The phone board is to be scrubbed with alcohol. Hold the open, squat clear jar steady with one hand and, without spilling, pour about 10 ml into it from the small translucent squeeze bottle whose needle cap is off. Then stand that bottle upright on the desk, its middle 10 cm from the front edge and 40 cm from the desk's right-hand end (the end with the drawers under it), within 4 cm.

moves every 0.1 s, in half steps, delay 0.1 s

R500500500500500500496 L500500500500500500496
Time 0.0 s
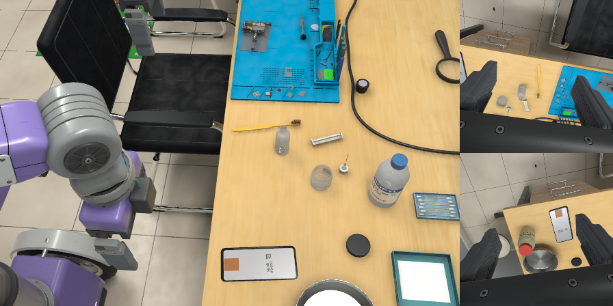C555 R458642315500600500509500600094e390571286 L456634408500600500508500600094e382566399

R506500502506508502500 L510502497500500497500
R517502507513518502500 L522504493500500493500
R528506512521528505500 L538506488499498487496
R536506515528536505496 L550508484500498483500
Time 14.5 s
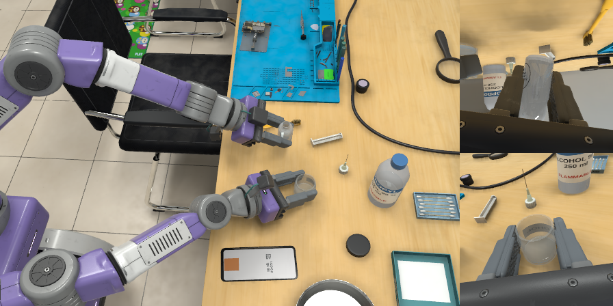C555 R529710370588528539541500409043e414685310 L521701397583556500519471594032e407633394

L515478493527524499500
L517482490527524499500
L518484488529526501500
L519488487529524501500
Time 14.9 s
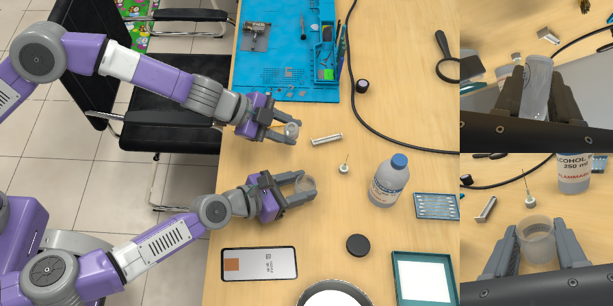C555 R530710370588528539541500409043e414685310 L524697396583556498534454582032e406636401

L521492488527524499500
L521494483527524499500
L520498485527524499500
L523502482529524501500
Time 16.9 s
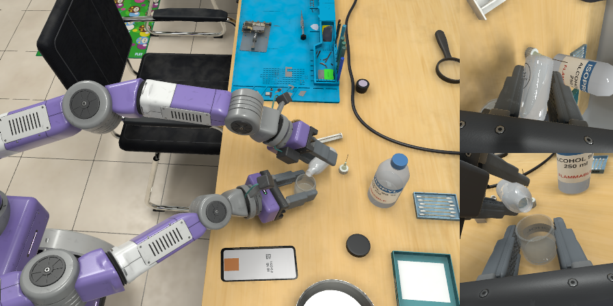C555 R530710370588528539541500409043e414685310 L541705382576565491559426468032e421666392

L500500500
hold
hold
hold
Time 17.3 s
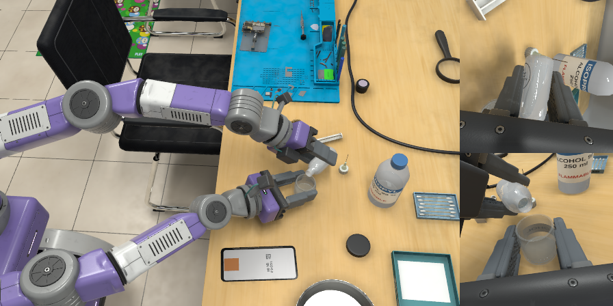C555 R530710370588528539541500409043e414685310 L541705382576565491559426468032e421666392

hold
hold
hold
hold
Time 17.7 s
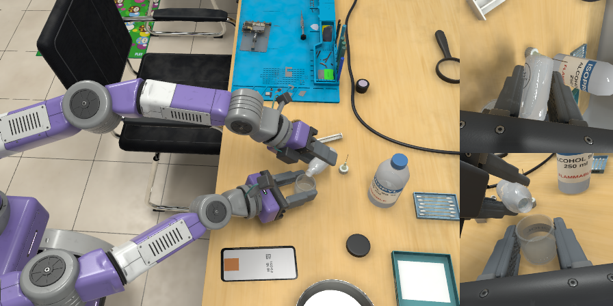C555 R530710370588528539541500409043e414685310 L541705382576565491559426468032e421666392

hold
L503496500507500493500
L504494498514500488500
L501492498514500488500
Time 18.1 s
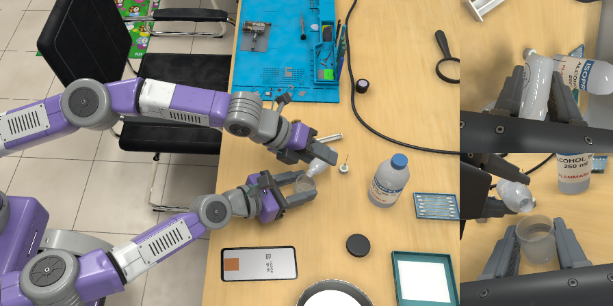C555 R530710370588528539541500409043e414685310 L541704381578562493557426465032e421665393

L501492498511500491500
L500492500509500491500
L500494500509500491500
L499492502507500493500
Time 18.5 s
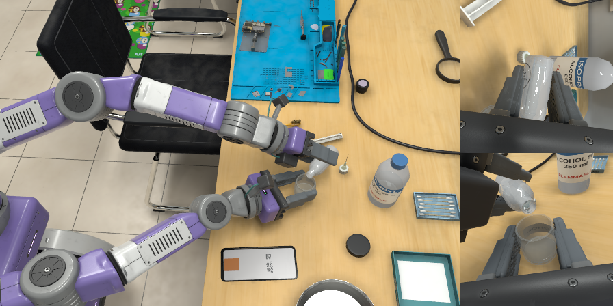C555 R530710370588528539541500409043e414685310 L541702381582557498551424459032e420660394

L500494500506500495500
L500494500506500495500
L500498500506500495500
L500498500505500496500
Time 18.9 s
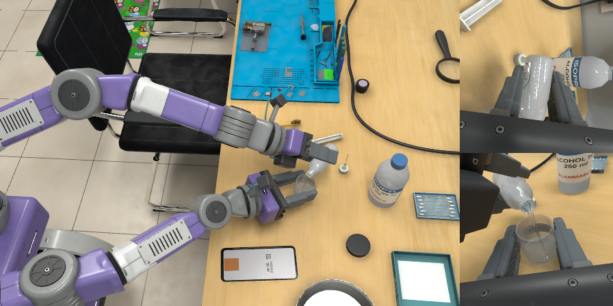C555 R530710370588528539541500409043e414685310 L541701381585553501547424455032e419657394

L500498500504500498500
hold
hold
hold
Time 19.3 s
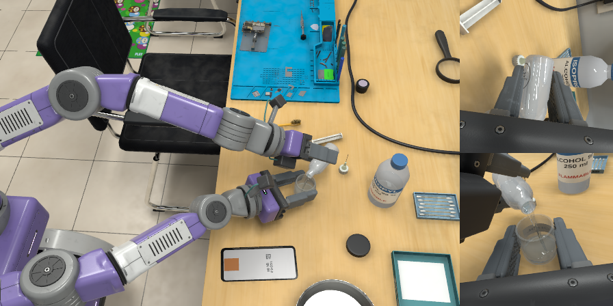C555 R530710370588528539541500409043e414685310 L541701381586551502546425453032e419655393

hold
hold
hold
hold
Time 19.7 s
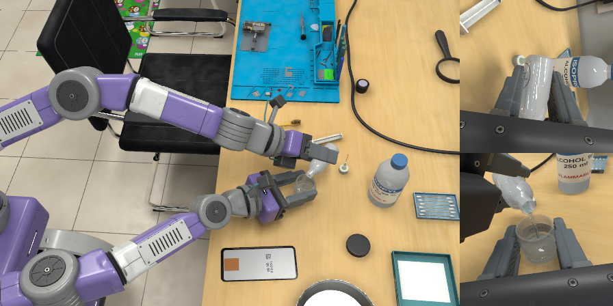C555 R530710370588528539541500409043e414685310 L541701381586551502546425453032e419655393

hold
hold
L500500500499500502500
L500506500490500508500
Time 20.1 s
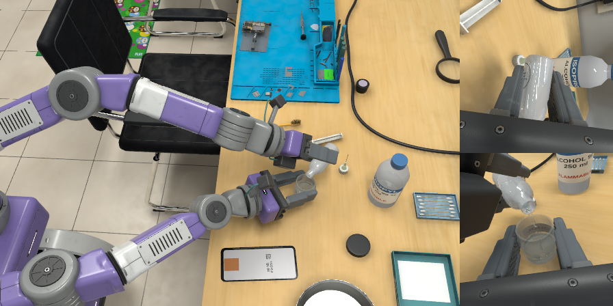C555 R530710370588528539541500409043e414685310 L541701381586552502546425453032e419656393

L500512500482498515500
L499516502479500520500
L498514499479502520500
L499510502486500512500
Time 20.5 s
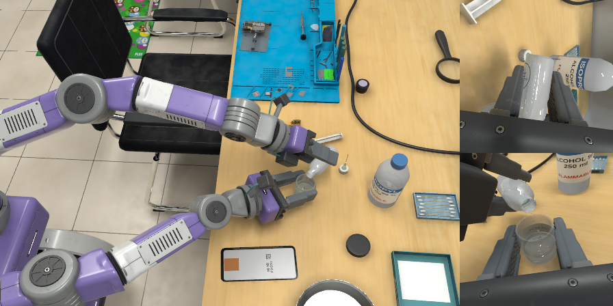C555 R530710370588528539541500409043e414685310 L541703381579561495555425463032e420661394

hold
hold
L500500500
hold
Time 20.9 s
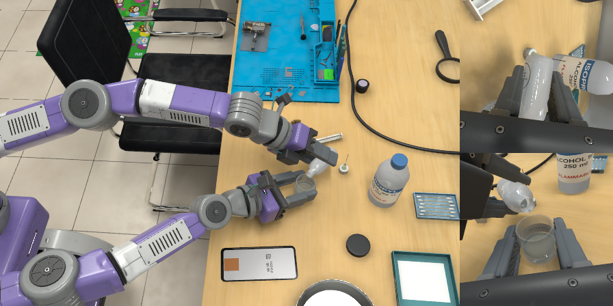C555 R530710370588528539541500409043e414685310 L541704381577564492558426466032e421665392

hold
hold
hold
hold
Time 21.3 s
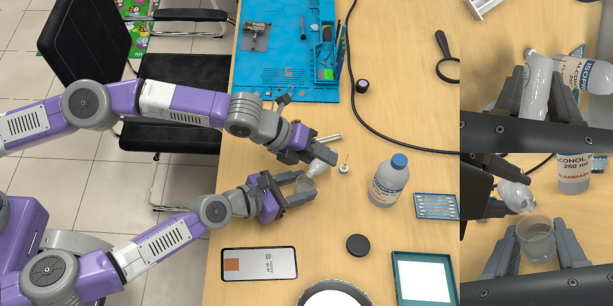C555 R530710370588528539541500409043e414685310 L541704381577564492558426466032e421665392

hold
hold
hold
hold
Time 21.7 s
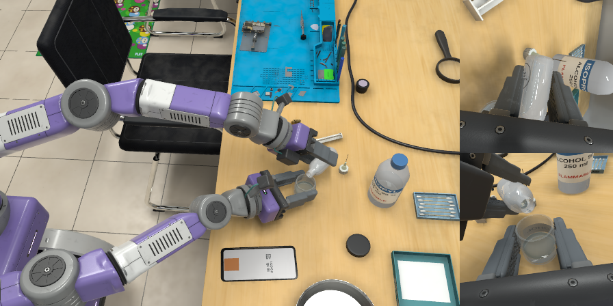C555 R530710370588528539541500409043e414685310 L541704381577564492558426466032e421665392

R500500500500500500526 L494494501493494500500
L489486502483488500500
L484480501477484501500
L478480500472482502500
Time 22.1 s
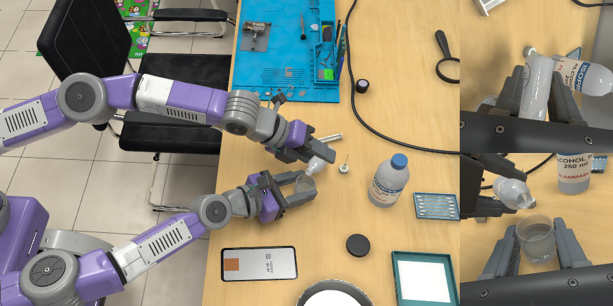C555 R530710370588528539541500409043e414685310 L539702382577563492560423476032e420662394

L476482500472480502500
L474482499472478502500
L472484498471478504500
R498500499 L471488499471480504500e478466521
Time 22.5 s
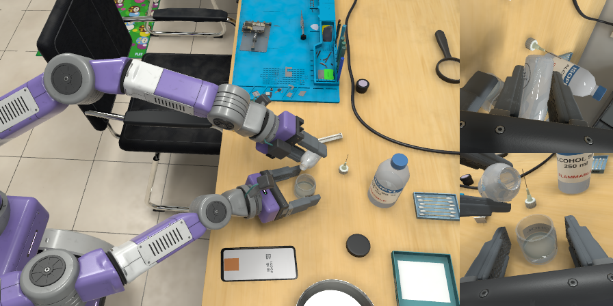C555 R530710370588528539541500409069e414685310 L533698381578562490563422507032e414651401

R486498492 L471490499472480502500e477468518
R473492483 L471492497472478502500e476464513
R463484469 L470494494472478502500
R460480463 L469494495472480502500
